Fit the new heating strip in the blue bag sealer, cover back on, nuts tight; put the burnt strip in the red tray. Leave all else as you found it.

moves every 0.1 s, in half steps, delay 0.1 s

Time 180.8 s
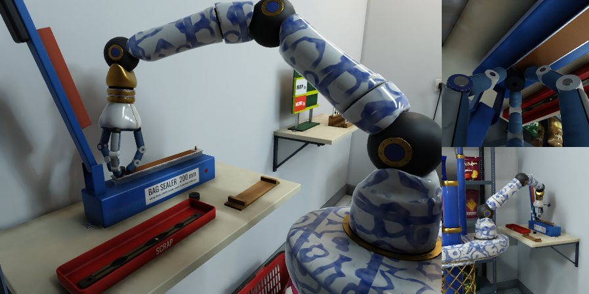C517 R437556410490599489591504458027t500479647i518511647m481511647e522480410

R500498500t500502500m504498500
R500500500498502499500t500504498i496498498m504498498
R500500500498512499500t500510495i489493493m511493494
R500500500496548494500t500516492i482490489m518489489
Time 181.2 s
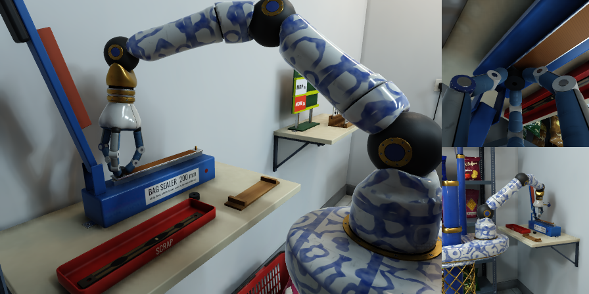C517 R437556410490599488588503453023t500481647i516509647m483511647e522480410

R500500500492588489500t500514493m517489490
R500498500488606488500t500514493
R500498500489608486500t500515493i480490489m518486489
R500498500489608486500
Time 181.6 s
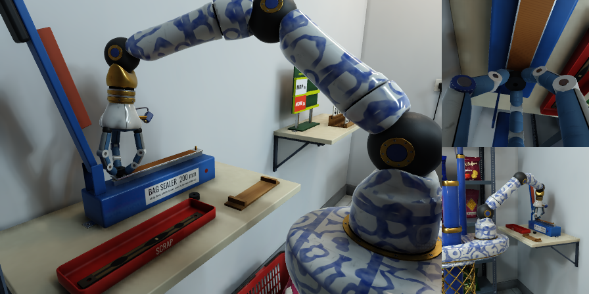C517 R437557410490599488535492407021t500483646i516508646m484511646e521477406

R500498500489610486500i479491488
R500498500488610488500
R500498500488610488500
R500498500487610485500
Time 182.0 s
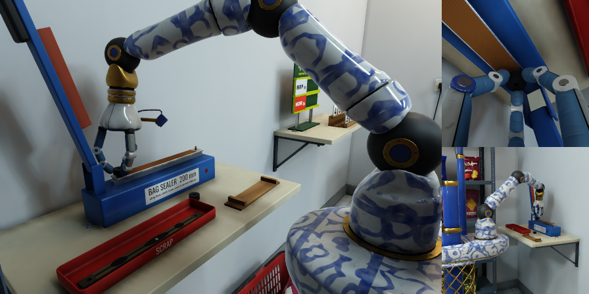C517 R437557410490599488455485412021t500484645i516509647m484512646e520475401

R498498499487610485500t500513494i478491487m517484488
R498498499488610488500
R498498499488610488500
R497498501488610488500
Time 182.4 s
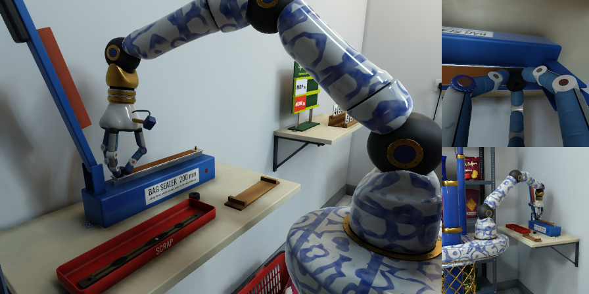C517 R437557410490599488404487476021t500483646i517508647m485511645e519474396

R499498502488608488500i477492487m515484490
R499498502488608488500
R499498502488602488500
R499498502492566494500i476493486m514485491
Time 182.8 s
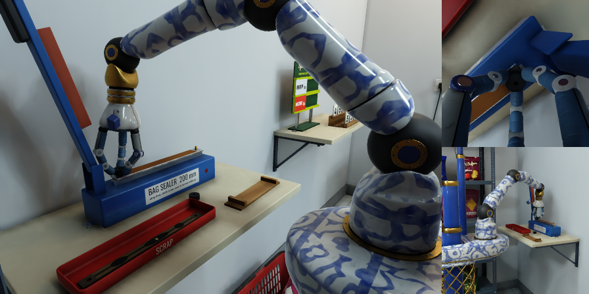C517 R436557410490599489418498558021t500482646i517508647m485510645e517473391

R499498502496524498500
hold
hold
R502498501499498502500t500512495i483494491m511490494
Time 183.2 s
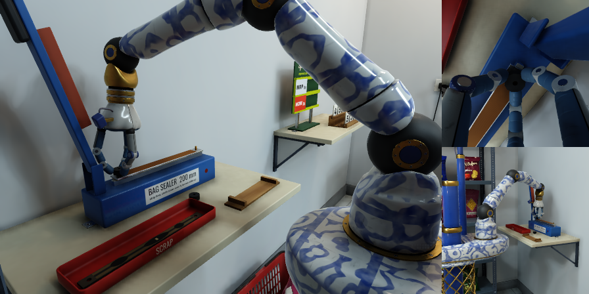C517 R436557410490599489421499562021t500482646i516508647m484509645e517473391

Rt500504498i494498497m504496498
R501498503499496502500t500499500i501500500m500500501
R501500503501488503500t500499500i501501500m499500500
R502500501504452506500t500499500i501501500m498501500
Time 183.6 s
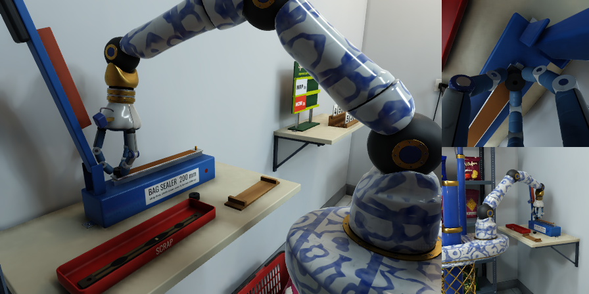C517 R436556410489599489419498558024t500479647i518508647m483510646e517473391

R502500501508416511500t500498500i501501500
R500500500509398513500t500495499i506503499m495503500
R500500500510394511500t500494500i506504499m494504501
R500500500512396512500t500496500m496502501
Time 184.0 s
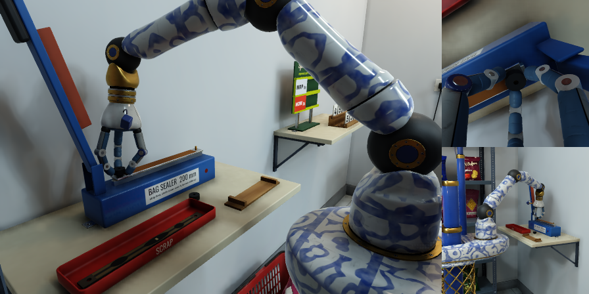C517 R437556410490599488401488492034t500475647i522511647m479512645e518474395

R500500500511394514500i501502500
R500498500509394513500
R500498500510394511500
R500500500512394512500
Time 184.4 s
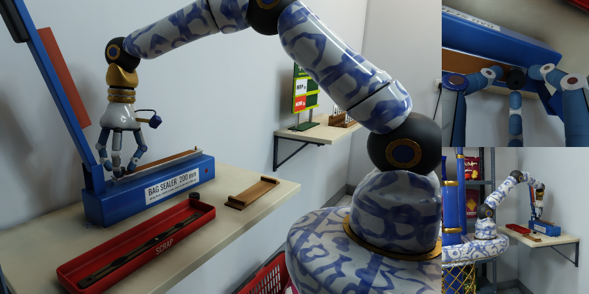C517 R436556410490599487438484423037t500473647i524513647m477513646e520475400

R502500501511394514500
R502500501509396513500
R500500500510402511500
R500500500507438508500
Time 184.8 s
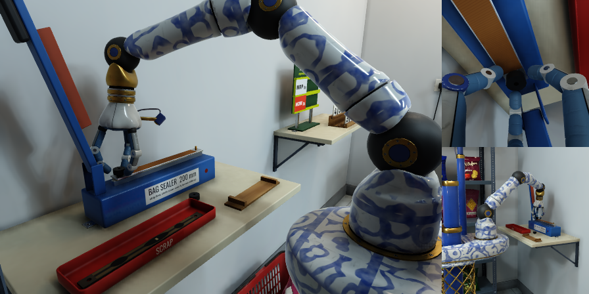C517 R437557410491599488511489401037t500473647i523513647m477513646e521477405

R500498500503478504500
hold
hold
Rt500503500i497498500m501499501
R500500500500502500500t500505500i492496500m506496501
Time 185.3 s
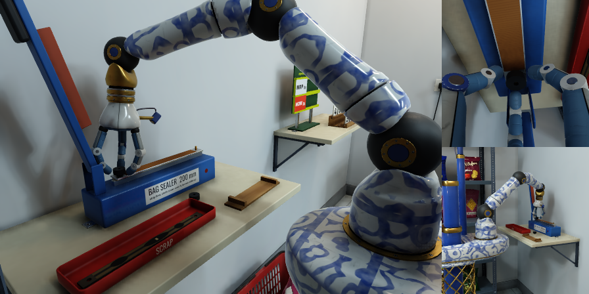C517 R437556410490599488521490403037t500474647i523513647m477513646e521477405

R500500500498504499500t500505500i495497500m508495500
Rt500505500i495497500m505497500
R502500501500502500500t500505500i496498500
R502500501500502500500t500502499i496498498m505497498
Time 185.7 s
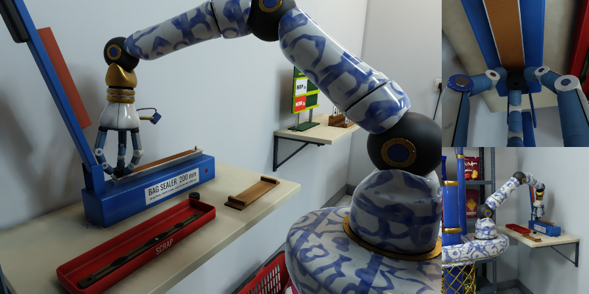C517 R437556410490599488519490402025t500480647i518510647m482510647e521477405

R500500500500504500500t500508496i488493494m514493493
R500500500499512497500t500513493i482489489m521488488
R500500500496546494500t500514493i480489488m521488487
R502500501492582489500
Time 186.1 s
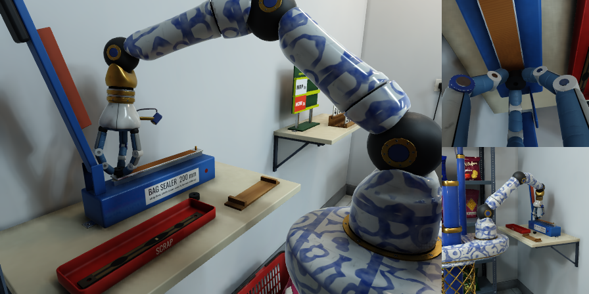C517 R437557410491599488503488401021t500482645i517508646m484510646e520477404

R502498501490600489500t500514493i479491488m521487487
R500498500490604489500t500516492i476490486m523485485
R500498500488604488500t500518491i473489483m525483483
R500498500488604488500t500518490i471488481m526482481
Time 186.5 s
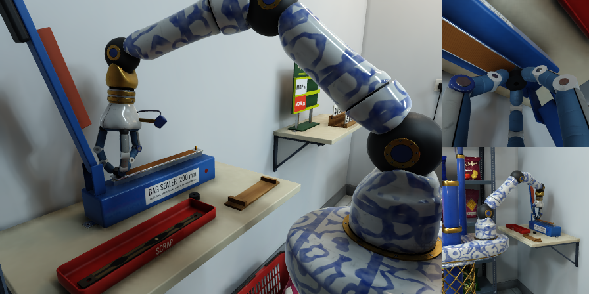C517 R437557410489599488426484435020t500483645i518507646m486511646e520475400

R500498500489604486500t500516492i474491484m522483485
R500498500489602486500t500512494i477494488m516485489
R500498500488604488500i476495488
R500498500488604488500i476496487m515485490
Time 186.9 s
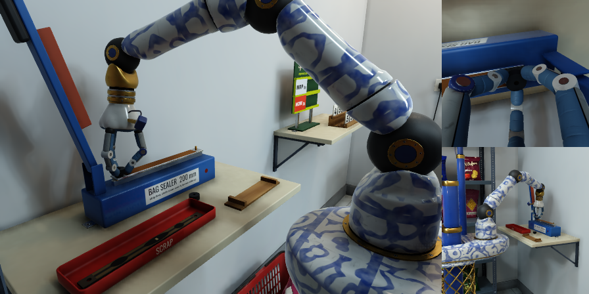C517 R437557410489599488401489497021t500482645i519506647m487511645e518474395

R500498500488604488500t500515493i472495485m517483488
R500498500490598489500t500517491i469494482m518481486
R501498498493562492500t500519490i466494480m520479485
Ri465495479m519479485
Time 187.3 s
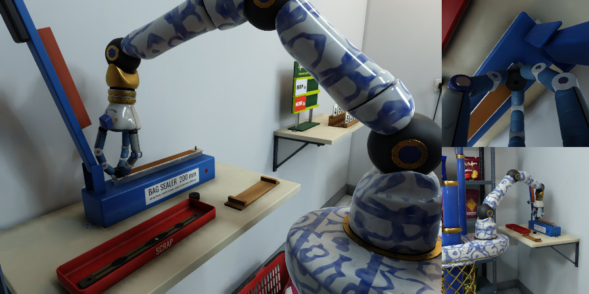C517 R437557410489599488419498559020t500482645i519504647m488512644e517473391

R500496500i465496479m518478485
Rt501519490i465497480m518477486
Rt501514493i472495485m516485490
Rt500505498i491498497m505494498
Rt500499500i501500500m500501500
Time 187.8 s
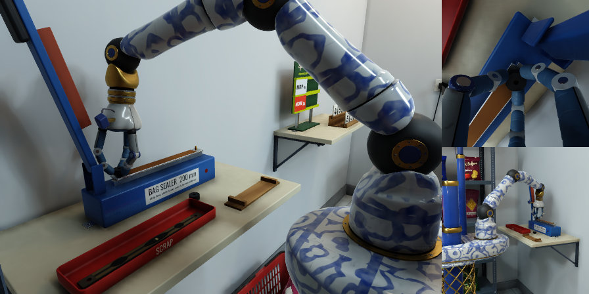C517 R437557410490599488419498559021t500482646i520504647m488512645e517473391

R500498500499498502500t500499500i501501500m499500500
R500498500501490503500t500499499i501502499m498500499
R500500500505454504500t500498499i501502499m498500499
R500500500508416511500t500495499i504505499m495502500
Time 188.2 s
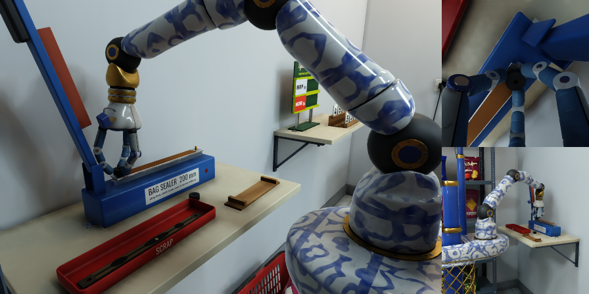C517 R437556410489599488411496546026t500479645i522505647m486513645e518473392

R500500500509398513500t500494501i503506500m492502502
R500500500510396511500i502506500m493501502
R500500500510396511500t500498501i500504500
R500500500511396514500i499503500m498499500
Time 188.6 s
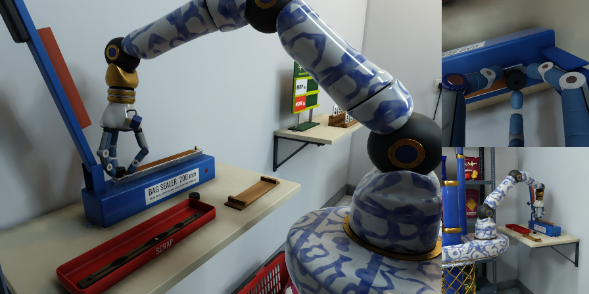C517 R436557410490599488406486470037t500474646i524511646m478514646e519474397

R502498501511396514500m499499500
R502500501510394511500
R500500500510396511500
R500500500511396514500
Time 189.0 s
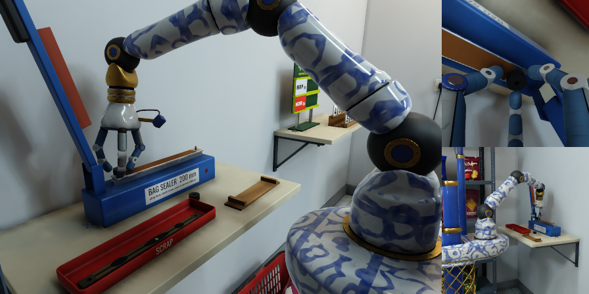C517 R437557410490599488465485407037t500474646i523513646m478513646e520476401

R500498500511394514500
R500500500510404511500
R500500500505440507500
hold
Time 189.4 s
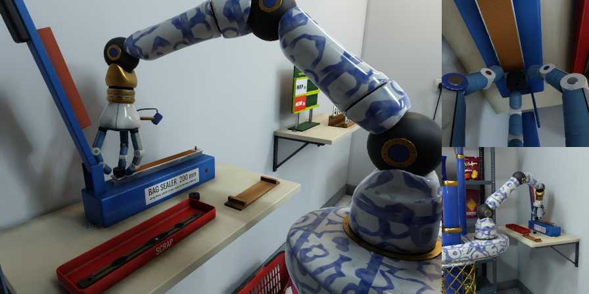C517 R437557410490599488520490403037t500474646i523513646m478513646e521477405

hold
R501500498500500500500
hold
Rt500502500i498499500m501499500
Rt500508500i493496500m506496500
R500500500500502500500t500502500i498499500m502499500
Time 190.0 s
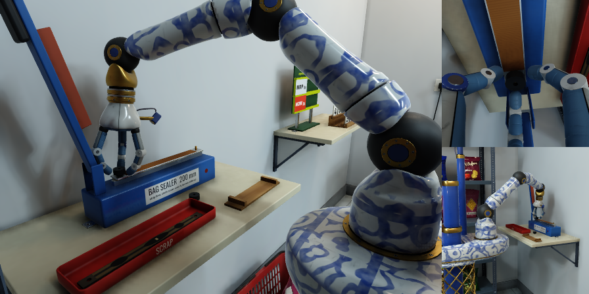C517 R437557410490599488522490403035t500475646i523513646m478513646e521477405

Rt500508497i489494495m511494495
R502498501500502500500t500503500i497499500m499500500
R502498501500504500500i497499501
Rt500501500i497498499m505497499
